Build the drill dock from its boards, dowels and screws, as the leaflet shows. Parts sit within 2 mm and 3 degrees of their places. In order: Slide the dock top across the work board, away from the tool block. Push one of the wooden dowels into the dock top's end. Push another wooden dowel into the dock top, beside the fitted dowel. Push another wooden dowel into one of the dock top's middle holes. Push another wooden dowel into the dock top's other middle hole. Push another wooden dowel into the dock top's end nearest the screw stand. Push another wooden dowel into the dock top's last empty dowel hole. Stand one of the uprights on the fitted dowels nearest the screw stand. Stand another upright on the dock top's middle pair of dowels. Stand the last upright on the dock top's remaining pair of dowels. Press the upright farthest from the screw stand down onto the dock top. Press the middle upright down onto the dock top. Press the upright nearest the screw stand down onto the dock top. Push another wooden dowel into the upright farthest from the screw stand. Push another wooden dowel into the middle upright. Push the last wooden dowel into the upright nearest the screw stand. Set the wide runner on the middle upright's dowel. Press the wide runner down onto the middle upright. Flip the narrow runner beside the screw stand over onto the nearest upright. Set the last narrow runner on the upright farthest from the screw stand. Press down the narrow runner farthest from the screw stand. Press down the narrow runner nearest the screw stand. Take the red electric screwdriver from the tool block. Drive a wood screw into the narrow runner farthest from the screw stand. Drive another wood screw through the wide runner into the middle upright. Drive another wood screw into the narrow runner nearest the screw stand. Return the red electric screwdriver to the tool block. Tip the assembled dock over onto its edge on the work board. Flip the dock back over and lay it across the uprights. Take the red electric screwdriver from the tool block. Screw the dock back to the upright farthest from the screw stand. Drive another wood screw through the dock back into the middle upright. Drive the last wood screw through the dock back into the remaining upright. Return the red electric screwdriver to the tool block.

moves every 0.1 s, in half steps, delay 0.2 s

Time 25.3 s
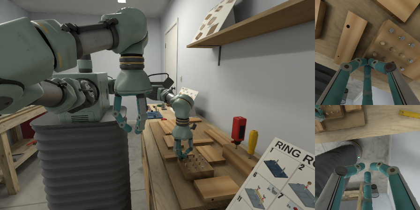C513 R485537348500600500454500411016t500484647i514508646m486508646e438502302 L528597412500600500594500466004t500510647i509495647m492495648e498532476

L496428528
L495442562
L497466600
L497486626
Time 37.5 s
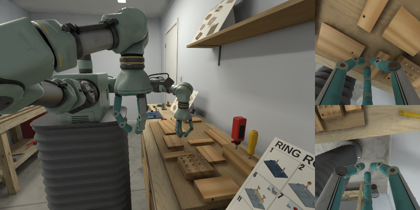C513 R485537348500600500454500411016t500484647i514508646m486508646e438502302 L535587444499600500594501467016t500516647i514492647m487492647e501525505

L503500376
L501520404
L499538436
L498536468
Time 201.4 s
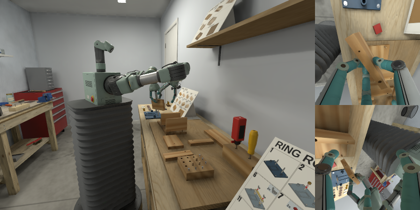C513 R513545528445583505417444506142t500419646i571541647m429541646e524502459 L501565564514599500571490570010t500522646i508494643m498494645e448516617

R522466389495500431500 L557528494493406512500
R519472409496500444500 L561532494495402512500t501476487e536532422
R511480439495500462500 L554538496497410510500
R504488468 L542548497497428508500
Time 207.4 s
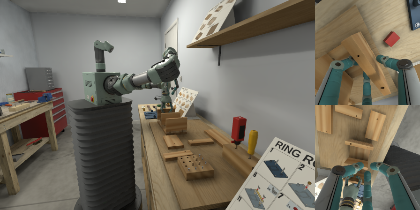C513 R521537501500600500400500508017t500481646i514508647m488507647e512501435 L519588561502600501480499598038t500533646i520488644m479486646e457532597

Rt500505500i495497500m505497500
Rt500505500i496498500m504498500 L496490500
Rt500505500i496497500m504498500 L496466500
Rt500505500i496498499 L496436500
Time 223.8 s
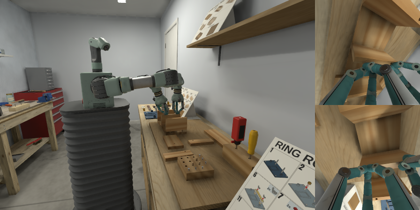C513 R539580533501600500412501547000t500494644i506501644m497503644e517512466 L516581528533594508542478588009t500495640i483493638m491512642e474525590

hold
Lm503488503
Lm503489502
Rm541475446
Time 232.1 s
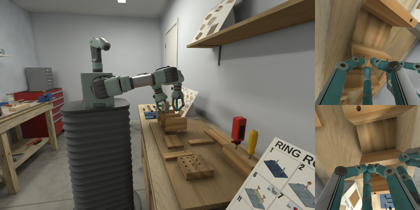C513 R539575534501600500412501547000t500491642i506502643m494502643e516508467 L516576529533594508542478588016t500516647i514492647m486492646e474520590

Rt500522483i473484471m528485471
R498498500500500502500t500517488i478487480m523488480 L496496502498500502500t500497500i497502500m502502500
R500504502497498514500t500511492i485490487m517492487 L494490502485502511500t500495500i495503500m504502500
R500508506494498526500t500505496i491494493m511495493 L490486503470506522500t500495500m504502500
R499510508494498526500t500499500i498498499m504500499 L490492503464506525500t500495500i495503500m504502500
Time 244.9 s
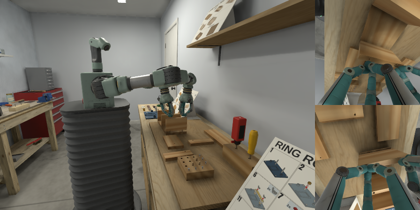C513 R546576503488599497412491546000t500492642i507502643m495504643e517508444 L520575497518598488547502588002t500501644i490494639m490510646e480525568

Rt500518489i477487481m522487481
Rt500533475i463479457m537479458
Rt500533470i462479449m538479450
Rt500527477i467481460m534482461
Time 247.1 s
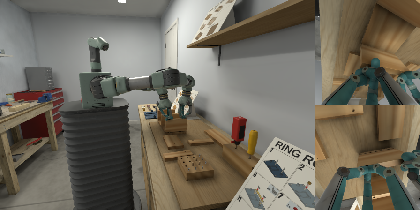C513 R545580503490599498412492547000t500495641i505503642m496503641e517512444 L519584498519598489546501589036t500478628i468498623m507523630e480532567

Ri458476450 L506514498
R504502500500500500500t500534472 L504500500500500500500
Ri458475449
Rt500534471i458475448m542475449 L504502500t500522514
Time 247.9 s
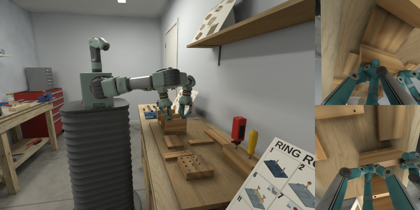C513 R546580504490599498412492547000t500496643i505504645m496504644e517511444 L519583498519598489545502589027t500484635i473498630m502522636e480531568

R498482500t500529475i462476454m538477455 L500486500t500524512i533495517m489475511
R500476500t500524480i466478463m534480464 L500474502t500528511i537493517m485473511
R498476500t500520485i471481472m529483473 L498462502t500529511i538492517m484472511
Rt500514490i478485480m523487481 L494460502m482467514
Rt500509493i485489487m516492488 L492476501m495481505
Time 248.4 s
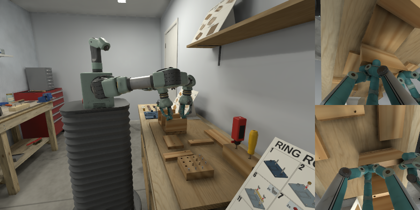C513 R546578503490599498412492547000t500496643i505503645m496504644e517510444 L520582498518598489545502589025t500487635i475498629m500523634e480530568

Rt500503497i492493494m509497495 Li511500503m500493501
Rt500497501i501498500m500502501
Lt500502501
Ri500499499
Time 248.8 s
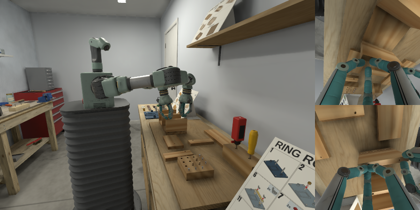C513 R546577503490599498412492547000t500493643i506502645m495503644e517509443 L519578498519598489546501589015t500514646i512491646m484493647e480527568

Rt500502499i497497497m504499498
Rt500518488i476486479m524488480
Rt500530476i465479460m535481460
Rt500523482i470483470m528485471
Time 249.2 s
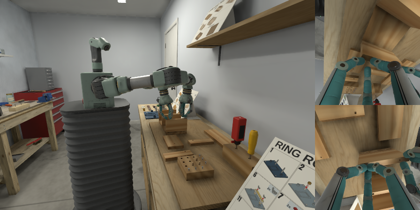C513 R546577503490599498412492547000t500491644i508501645m495504645e517509444 L519578497519598489546501589017t500516647i514492647m485492647e480527568

Rt500516489i476488480m520488482 L498498502
Rt500509494i483493488m511491491
Rt500503498i490498494m503495497
Rt500497501i498502500m495499502
Rt500496501i500504501m494500503
hold
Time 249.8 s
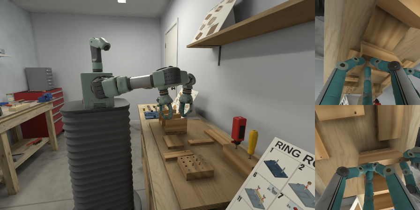C513 R546577503490599498412492547000t500493642i509499644m499506642e517509444 L520578497519598489546501589017t500516647i514492647m485492647e480527568

Rt500500499i497501499m500499500
Rt500518489i477487481m522487481
Rt500532476i464480458m536479458
Rt500533471i462479449m537479449
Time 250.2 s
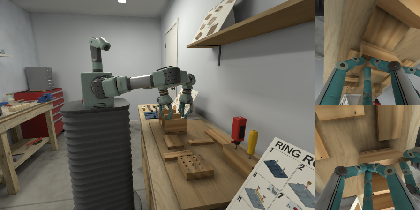C513 R546577503490599498412492547003t500489643i508503645m494506645e517509444 L519578497519598489546501589017t500516647i514492647m485492647e480527568

Rt500527477i466482459m532481460
Rt500521483i470485468m526482470
Rt500515489i474489477m517484481
Rt500509494i480492485m510487489
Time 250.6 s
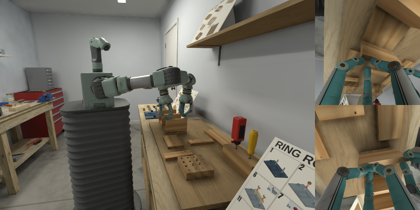C513 R546577503490599498412492547000t500496640i508500642m501507640e517509444 L520578498519598489546501589017t500516647i514492647m485492647e480527568

Rt500503497i486496492m504490495
Rt500498500i493501498m497494500
Rt500494503i500505503m491499505
R496496502500494500500 L498496502504508500500t500495500i495502500m505503500
R494492500502468498500m496500502 L500490500518540497500
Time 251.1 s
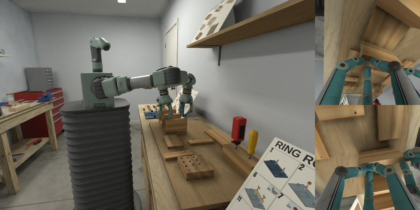C513 R546577503490599498412492547000t500491641i509501644m497505641e517509444 L520578498519598489546501589017t500516647i514492647m485492647e480527568

R494488500504440496500t500517490i478488482m520487483 L504484498532574494500t500494500i495503500m506503500
R494486498506424494500t500532477i463479459m536479460 L504482496541596493500t500495500i495503500m506503499
R492490497506426496500t500534470i462478447m538478449 L504486498540596495500t500495500i495503500m506503499
R494500498506442496500t500528477i466480458m534480460 L502496500532576496500t500495500i495503500
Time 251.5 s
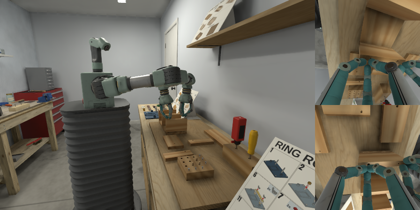C513 R546576503491600498405492529000t500493641i505502643m495502642e516508443 L520577498519598495565492575005t500510647i509494647m491495647e480523566

R494508500504462498500t500522482i470482467m529483469 L502504502522552498500t500493496i491505495m509505495
R496510502502480498500t500516487i476486476m524486477 L500506502t500495497i494504496m507504496
Rt500511492i482489484m518490485 Lt500495497i494504496
Rt500505496i488493491m511493492 Lt500495498
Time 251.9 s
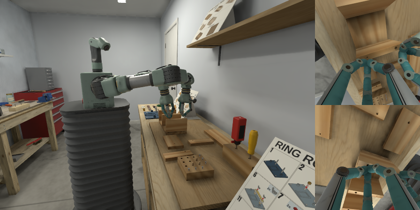C513 R545576503494600499400494498000t500495640i505503643m496503642e516507442 L521576497521598504589480540000t500507647i506496647m494496647e480515560

Rt500499500i495497497m504497498
Rt500494503i503501502m496502503
hold
hold
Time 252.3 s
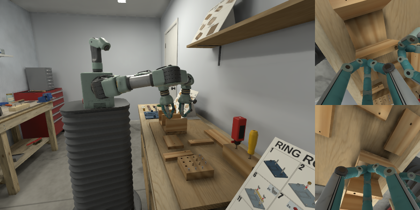C513 R545577503494600499400494496000t500491641i507502643m494503642e516508442 L521577498521598504590479538000t500507647i506496647m494496647e480514559

Rt500511495i487493491m513493491
Rt500527482i469483470m532482470
R498502504t500536469i461478448m539478448 L496502506500500498500i494503497m506503497
R498508504500498500500t500530474i465480457m535480457 L495506512
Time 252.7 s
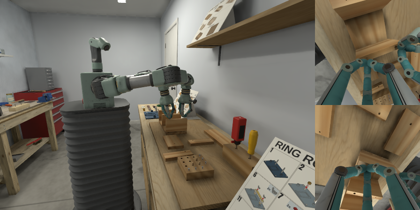C513 R545577503494600499400494496000t500491642i506501643m495502642e516508442 L521577497521598504590479538000t500507647i506496647m494496647e480514559

R500514504t500524480i469483466m529482467 L495514514502502498500
R500516504t500518486i474486475m524484476 L495518510
R498518504t500513490i479490483m518488483 L498524506t500496498
R498520502t500507494i486494490m511491490 L500528502
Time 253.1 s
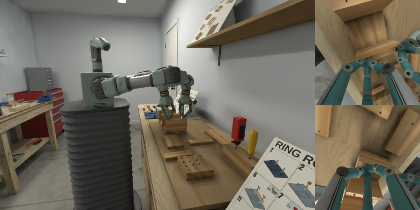C513 R546579503494600499400494495000t500494641i506501642m496503642e516508442 L521578499522598505590478538000t500507647i506496647m494496647e480515560

R498524502t500502498i493498496m504496496 L502538502500500500500
R498530502t500505498i491497496m507495496 L504546504
R500538500t500521487i473487477m526485477 L506546504
R500546500t500533474i461480455m537478455 Li495499499m505500499
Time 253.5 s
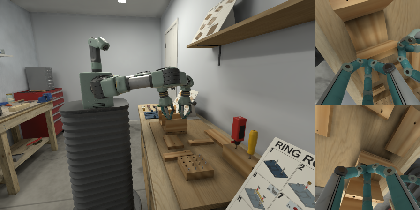C513 R545580503495600499400495496000t500491641i506501641m495502641e517510443 L520579499523597505590477537000t500509648i506499646m494499646e480516560

R500546500t500535472i460479452m539478452 Lt500494497m505499499
Rt500534473i459479453
hold
Rm539476453 Lt500495497
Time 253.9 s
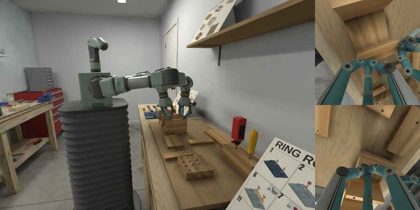C513 R546581504496600500400496496000t500495640i506501641m497503641e517511443 L520580499523597504590477537000t500509648i506500645m494499645e480518560

Rt500533473i458478452 Lm505498499
Rt500534473
R498532500498500504500t500532476i459479457m537477457 L506528504i496498500
R496512500498500502500t500518489i473486479m524484479 L502510504500500500500m504498500
R496492496500500502500t500498501i496500499m500497499 L498490502t500495498i496497500
R497470490500500500500t500489505i507506504m489504504 L496468500
R496454468500502500500i507506503 L492458499t500496498i497499499
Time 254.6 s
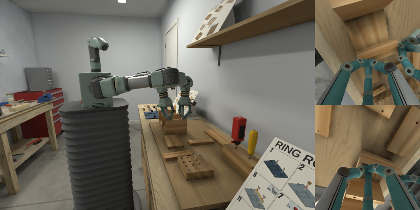C513 R546581504496600499400496496000t500494642i506502643m497504643e517511443 L520580499523597504590477537000t500509647i506499645m494498645e480517560

R493442431500506498500 L490460497500500498500
R489444399500510498500 Li496501498
R491456381500512498500
R495470373500512498500
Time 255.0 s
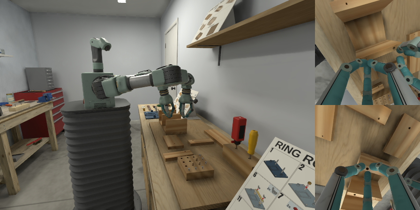C513 R546575498496600499400496497015t500484647i513507646m487508646e515507438 L521576499523597504590477537000t500508646i507496646m494496646e480513561

R499480370500514500500
R500486366500516500500
R500490360498518500500 Lt500497499
R496492357498520498500
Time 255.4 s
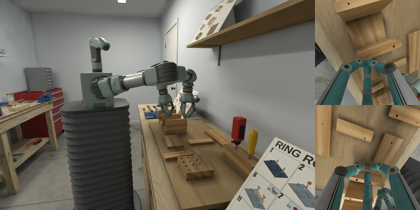C513 R545570477497600500400497505016t500484647i514508646m486508646e510504420 L520575498523597504590477537000t500508646i507496646m494496646e480513561

R497494355498520498500
R496498359500520498500 Lt500496498
R498504359498518498500
R498514365498518498500
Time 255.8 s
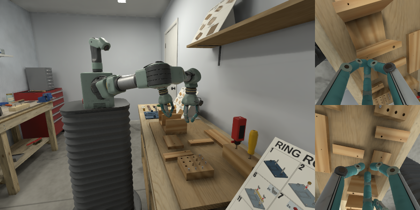C513 R545569454498600500401498515016t500484647i514508646m486508646e500505403 L520575498523597504590477537000t500508646i507496646m493496646e480513561

R499524370498516498500
R497536375500516498500
R497548381500514498500
R496560387498512500500
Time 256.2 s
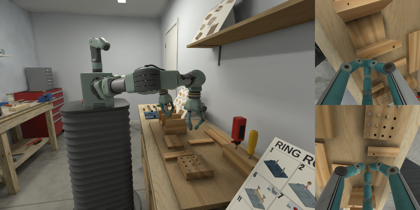C513 R545572432499600500403499525016t500484647i514508646m486508646e491509390 L520575498523597504590477537000t500507646i507496646m494496646e480513561

R498568396498510500500
R499572410498508500500
R497578434
R497570460500504498500
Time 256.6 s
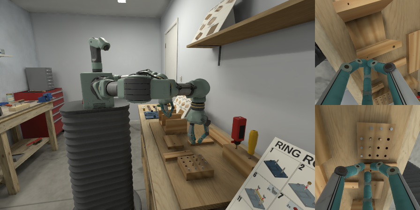C513 R545582414499600500405499531016t500484647i514508646m486508646e483516383 L520575498523597504590477537000t500507646i507496646m494496646e480513561

R495546482
R496520494
L496496502
hold
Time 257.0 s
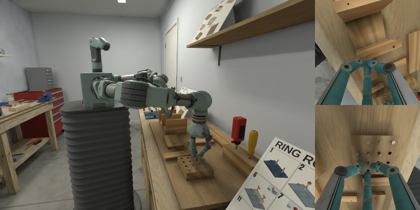C513 R545593407500600500406499533016t500484647i514508646m486508646e480520380 L520575498523597504590477537000t500507646i507496646m494496646e480513561

Lt500496499
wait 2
R498506498e509492509 Lt500496498
R496516496498500500500e510496507
R496524496
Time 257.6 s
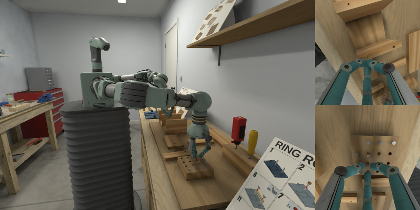C513 R545593407500600500406500534016t500484647i514508646m486508646e480520380 L520575498523597504590477537000t500507647i507495646m494495646e480513561

R496524498
R496516500
hold
hold
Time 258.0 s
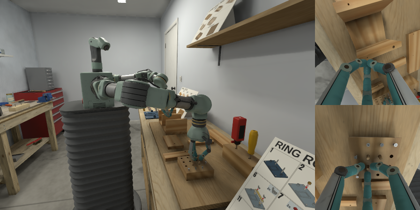C513 R545597406500600500406500534016t500484647i514508646m486508646e481520381 L520575498523597504590477537000t500507647i507495646m494495646e480513561

hold
Rt500505500i496498500m504498500
hold
Rt500506500i496498500m504498500
R496498502t500505500i496498500m504497500
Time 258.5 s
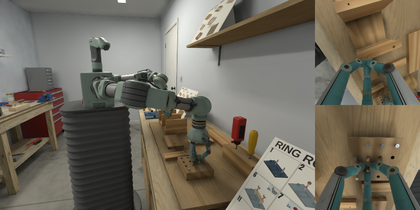C513 R545598406500600499406500534014t500485647i513507646m487508646e481520381 L520575498523597504590477537000t500507647i507495646m494495646e480513561

Rt500505500i496498500m504497500
Rt500502499i498499499m502499499
Rt500502498i497498498m503498498
hold
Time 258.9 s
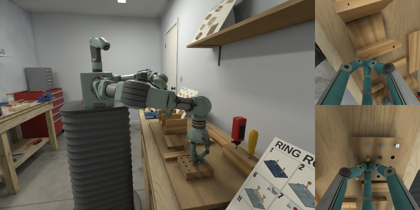C513 R545598406500600499406500534005t500491648i509506647m490506647e481520381 L520575498523597504590477537000t500507647i507495646m494495646e480513561

R498490502 L491492507
R498474502 L483480519500500502500
R498452502 L467460538500500504500e493482540
R496428506 L451440561497500508500
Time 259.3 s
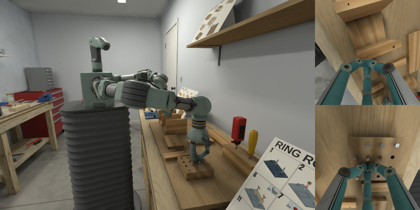C513 R545598406500600500406500534005t500490647i509505647m491505647e481520381 L520575499523597504590477537000t500507647i507495646m494495647e480513561

R494416524 L440424576497500510500
R492416558 L434416585497500512500m504502498
R489422591 L432414585499500514500i497501498
R488432615 L430412585499502514500t500497499i497501499
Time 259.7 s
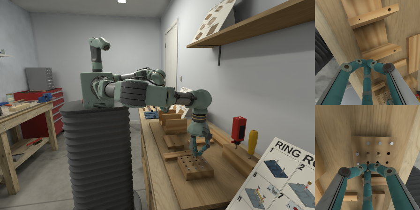C513 R545589407500600500406500534005t500490647i509505647m491505647e480518380 L514567506520598504591480537000t500507647i507495646m494495647e478508571

R487436627 L432414585499502514500
R486442631e552458554 L430412585497500512500m503502499
R484444633 L430414585497500512500
R484452635 L430412585497500512500
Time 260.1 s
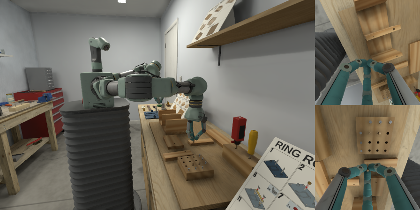C513 R544578423500600499406500534005t500490647i509505647m491505647e485514384 L504554520514599503592487537000t500507647i507495647m494495647e473499585

R484458637 L430414585499500514500
R484468639 L430414585499500514500
R484478641 L436422578499500512500
R484486643 L447436564497500510500i496501498
